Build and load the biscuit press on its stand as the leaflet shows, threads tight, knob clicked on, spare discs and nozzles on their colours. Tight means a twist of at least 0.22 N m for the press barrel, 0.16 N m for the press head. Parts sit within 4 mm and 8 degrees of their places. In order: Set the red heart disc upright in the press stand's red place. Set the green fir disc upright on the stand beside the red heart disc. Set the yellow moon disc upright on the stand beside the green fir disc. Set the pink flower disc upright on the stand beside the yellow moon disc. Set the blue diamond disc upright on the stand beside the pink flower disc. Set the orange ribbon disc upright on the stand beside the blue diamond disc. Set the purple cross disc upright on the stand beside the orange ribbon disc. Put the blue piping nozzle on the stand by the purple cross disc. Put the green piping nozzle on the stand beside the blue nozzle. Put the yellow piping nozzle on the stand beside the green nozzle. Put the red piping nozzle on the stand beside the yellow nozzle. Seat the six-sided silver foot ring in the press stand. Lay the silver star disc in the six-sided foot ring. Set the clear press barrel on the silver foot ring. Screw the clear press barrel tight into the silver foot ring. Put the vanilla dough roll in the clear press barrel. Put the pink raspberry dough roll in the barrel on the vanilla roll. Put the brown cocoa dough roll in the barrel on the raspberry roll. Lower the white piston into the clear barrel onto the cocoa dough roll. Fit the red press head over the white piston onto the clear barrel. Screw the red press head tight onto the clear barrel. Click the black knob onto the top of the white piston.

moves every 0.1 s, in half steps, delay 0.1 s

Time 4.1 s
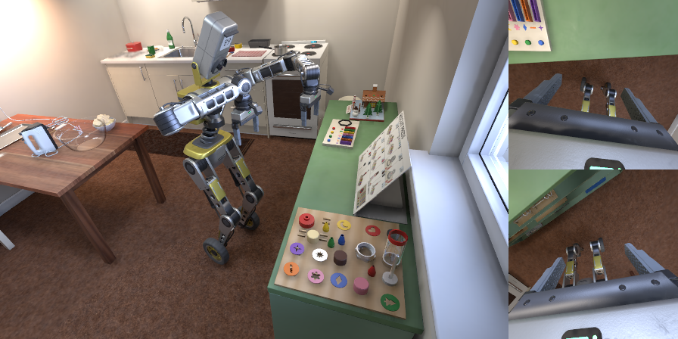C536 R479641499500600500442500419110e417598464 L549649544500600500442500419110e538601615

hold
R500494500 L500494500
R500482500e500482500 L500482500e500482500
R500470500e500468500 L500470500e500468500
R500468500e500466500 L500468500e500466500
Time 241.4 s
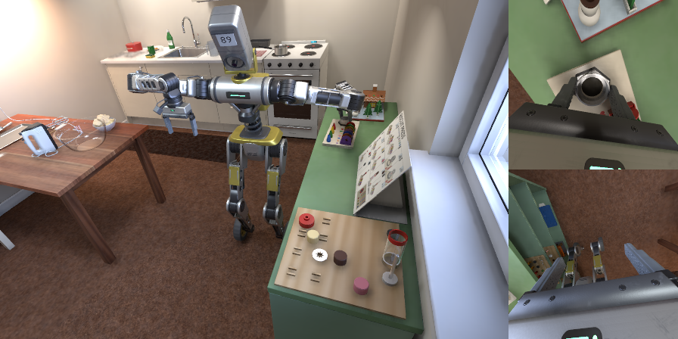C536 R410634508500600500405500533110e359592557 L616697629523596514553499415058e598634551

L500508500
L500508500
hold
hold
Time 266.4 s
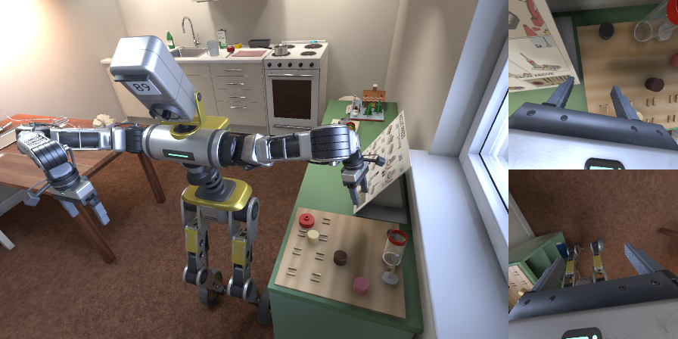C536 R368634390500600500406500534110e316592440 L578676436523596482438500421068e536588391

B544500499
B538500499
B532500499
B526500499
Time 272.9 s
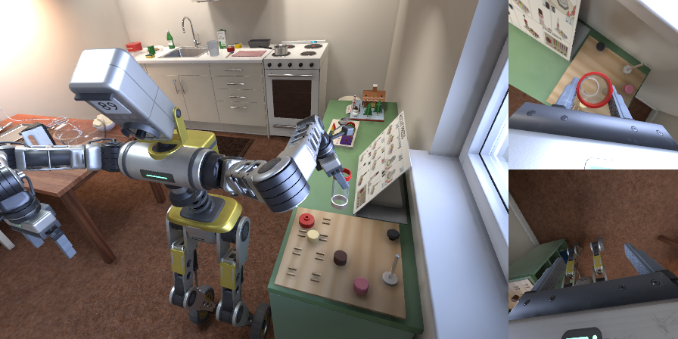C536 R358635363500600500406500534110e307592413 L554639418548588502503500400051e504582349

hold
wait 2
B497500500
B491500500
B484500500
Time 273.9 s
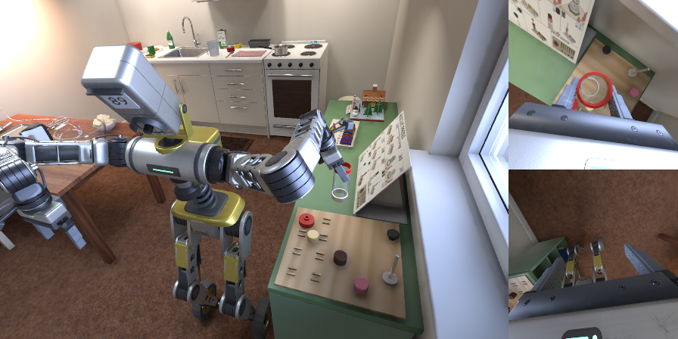C536 R361634372500600500406500534110e310592422 L557639427547588502504500400051e508583359

B453500500
B448500501
B443500501
B439500501
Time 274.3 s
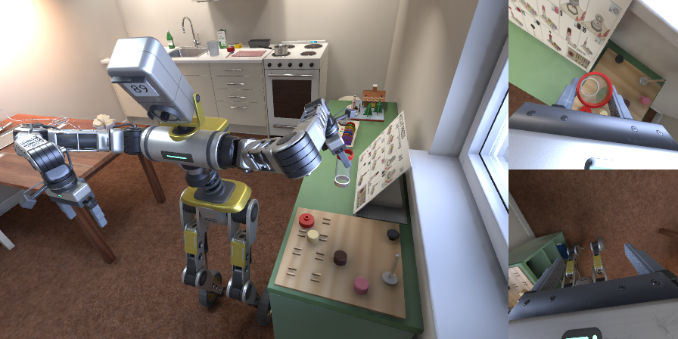C536 R368634391500600500406500534110e317592440 L564639446547588502504500400051e515583377

B436500501
B433500501
B430500501
B428500502
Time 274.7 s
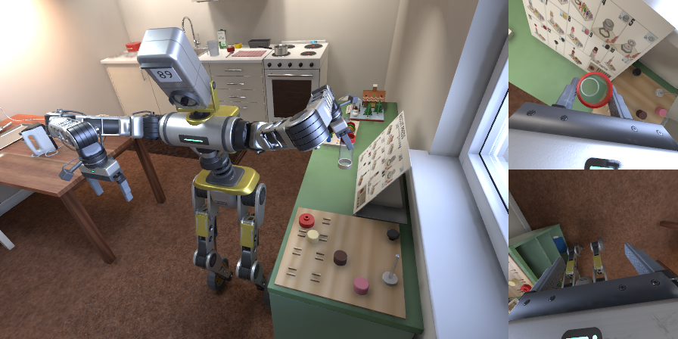C536 R377634417500600500406500533110e326592466 L573639473547588502504500400051e525583404

B427500502
B427500501
B427500501
B428500501
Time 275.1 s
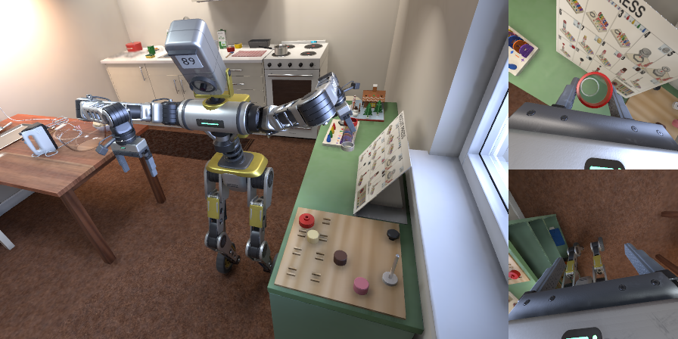C536 R387634442500600500406500533110e336592495 L583639499547588502505500400051e536583434

B429500501
B431500501
B434499501
B437499501
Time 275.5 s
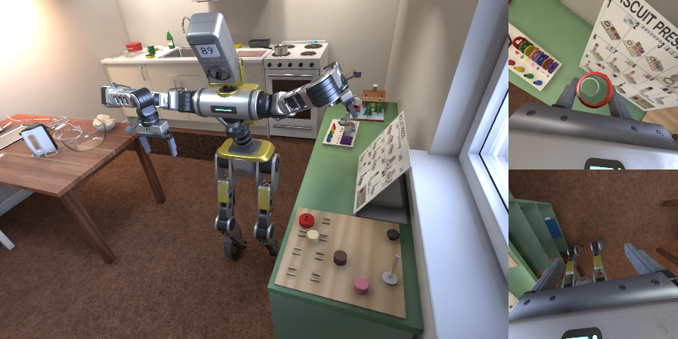C536 R398634475500600500405500533110e347592524 L594639533547588502505500400051e546583463

B441500501
B445500501
B450500501
B455500501
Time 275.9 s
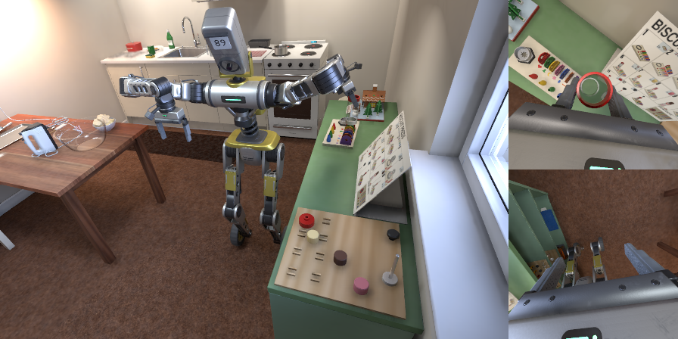C536 R407634500500600500405500532110e355592548 L603639558547588502505500400051e555583488

B461500501
B467500501
B473500500
B480500500
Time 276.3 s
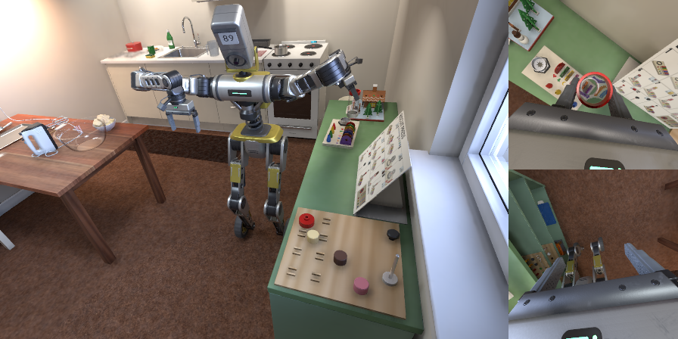C536 R412634515500600500405500532110e361592564 L608639573547588502506500400051e560583505

B486500500
B493500500
hold
hold
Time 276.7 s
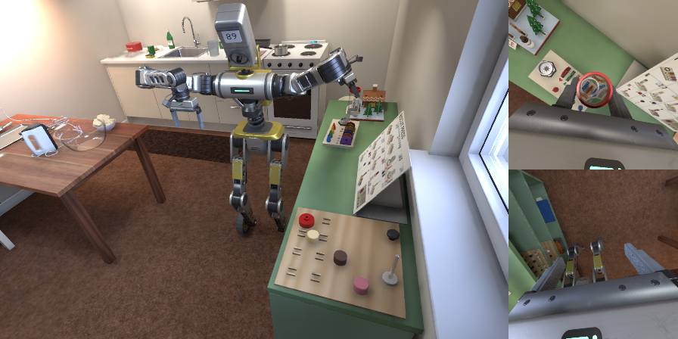C536 R415634522500600500405500532110e363592571 L610639581547588502506500400051e562583511

hold
hold
L499500502
L501504511500496500500
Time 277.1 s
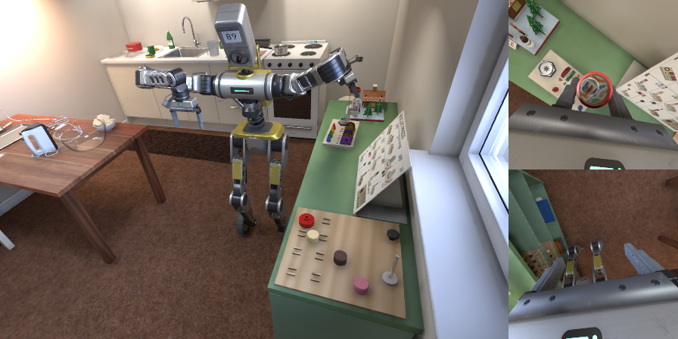C536 R415634522500600500405500532110e363592570 L610639580547588503506500400051e562583511

L503510526500490500500
L506520550500480500500
L507530571500472500500
L508536581500466500500
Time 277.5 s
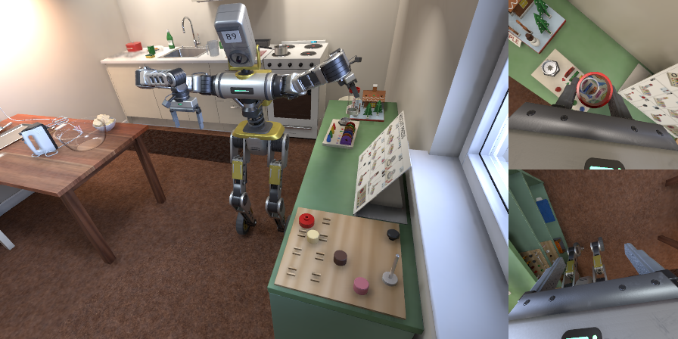C536 R415634522500600500405500532110e363592571 L611641584547588505511500401051e567583514

L508536586502466501500
L509534590502466501500
L508536596501464498500
L509536596501464498500e572568560
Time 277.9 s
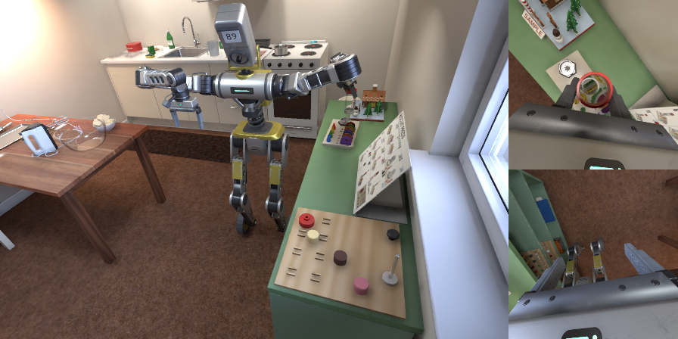C536 R415634522500600500405500532110e363592571 L613649605543588518537500407051e582588524

L508536594502466501500e566588561
L508540586502470501500e552584557
L507544571501474498500e536566548
L503542547501484498500
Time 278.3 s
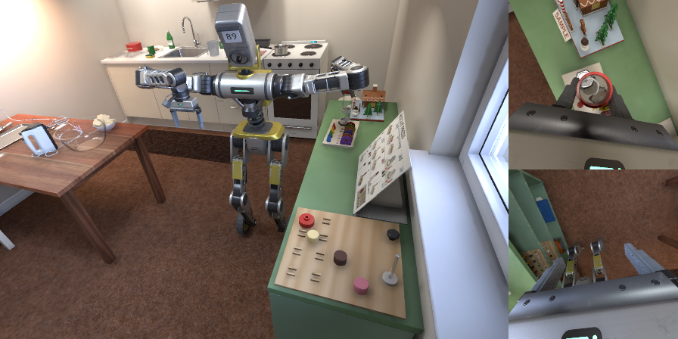C536 R415634522500600500405500532110e363592571 L615658625537588528559501419051e596604537

L500538521500492500500
L500526506
L500514500
hold
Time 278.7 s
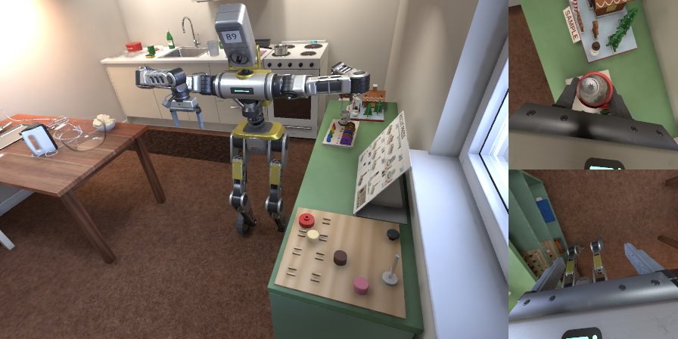C536 R415634522500600500405500532110e363592571 L615666631535588531566500425051e599610542

hold
L500498500
hold
hold
hold
L500500500
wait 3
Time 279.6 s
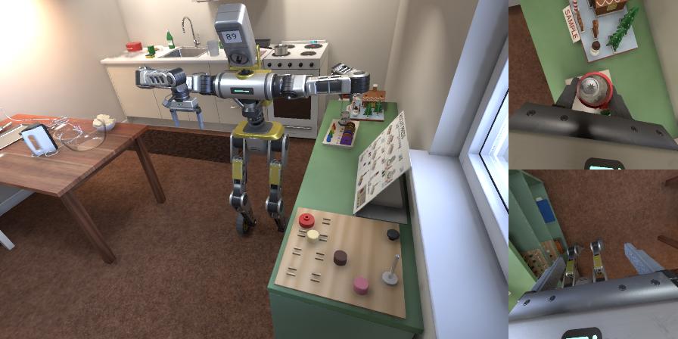C536 R415634522500600500405500532110e363592571 L615667631535588531566500425051e599610542

hold
hold
L499500498
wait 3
L499502496506500493500
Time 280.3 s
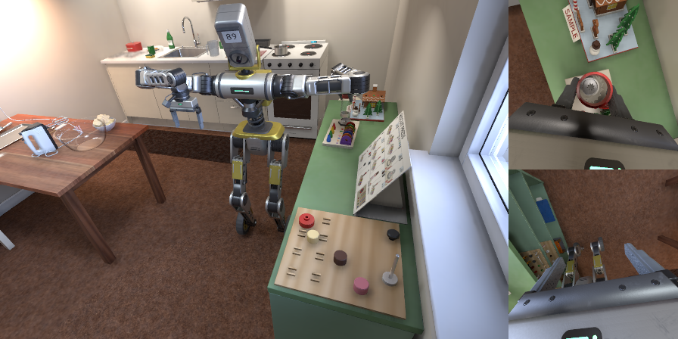C536 R415634522500600500405500532110e363592571 L615667631535588531566500425051e599610542

L497506489510500488500
L494512484512500487500
L492516483514500487500
L493514488509500490500
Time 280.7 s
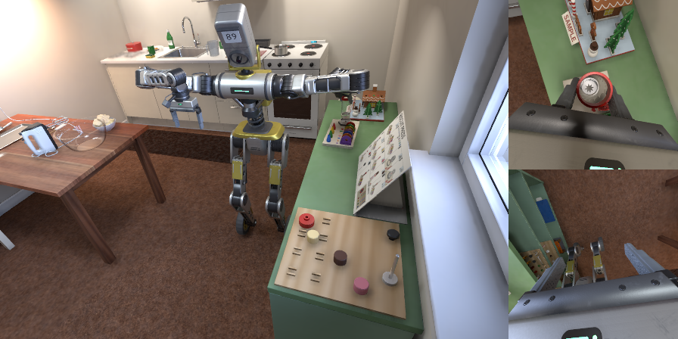C536 R415634522500600500405500532110e363592571 L615668629541583536566500425051e597606539

L497510495
L500506500
hold
hold
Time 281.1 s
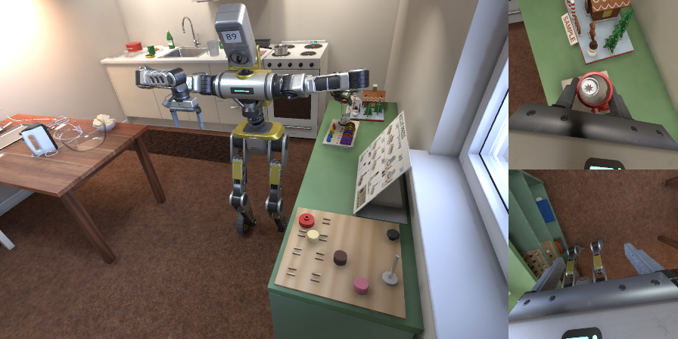C536 R415634522500600500405500532110e363592571 L614671627545580539566500425051e596605537

hold
L500500500
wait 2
L500504500
L499508502
hold
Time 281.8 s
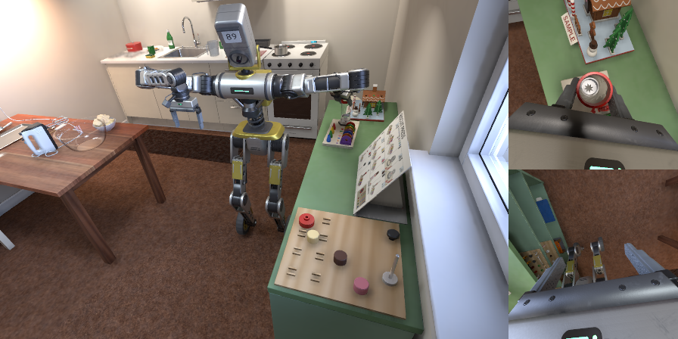C536 R415634522500600500405500532110e363592571 L614671627545580539566500425051e596605537

L500504500
L497502497
L495502494
hold
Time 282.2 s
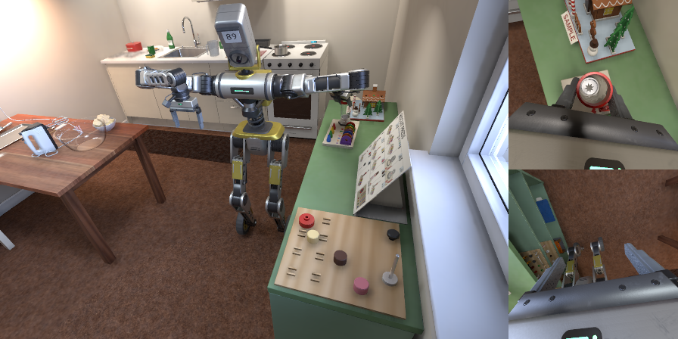C536 R415634522500600500405500532110e363592571 L614672627545580539566500425051e597605538

L500502500499500502500
L501502502496500505500
L505504506494500507500
L508504507494500507500
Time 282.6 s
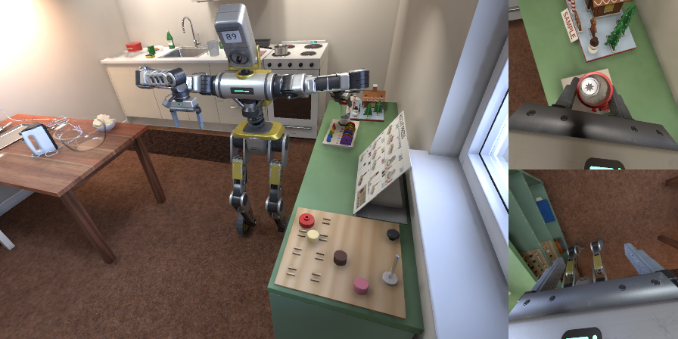C536 R415634522500600500405500532110e363592571 L614673627543582538566501425051e597605538

L510504507493500508500
L510506509491500510500
L510506509491500508500
L507506506496500505500
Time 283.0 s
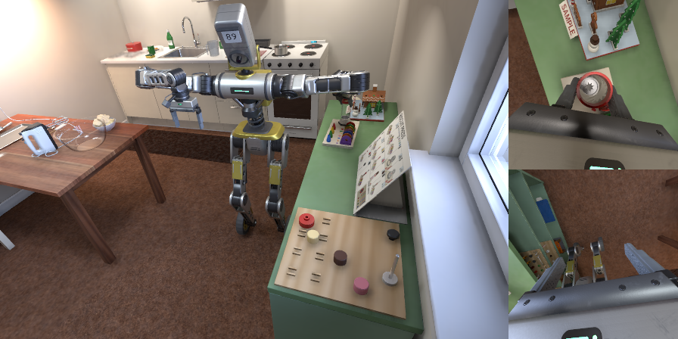C536 R415634522500600500405500532110e363592571 L616673629537587532566500425051e598608540

hold
hold
hold
L502504501500500500513
hold
